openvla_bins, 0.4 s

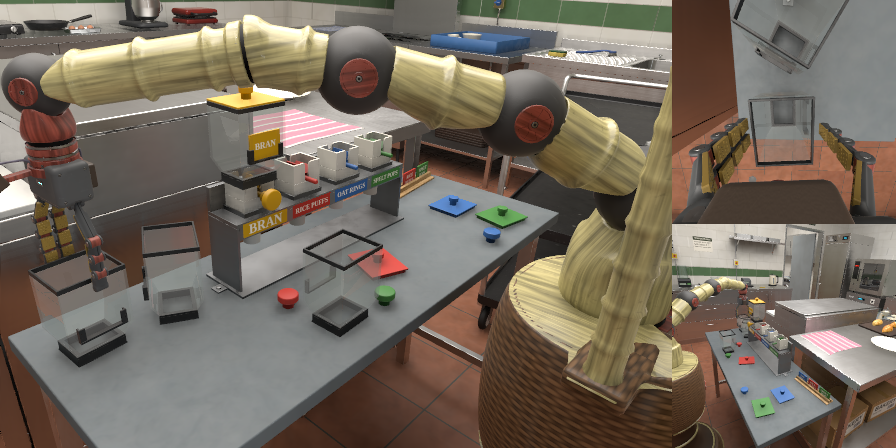R -394 70 799, -2 90 43, 78 29 -56, 108. Base. Camera 566, 3 -90 -43

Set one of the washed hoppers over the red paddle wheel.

128 130 129 128 128 128 210 128 128 128
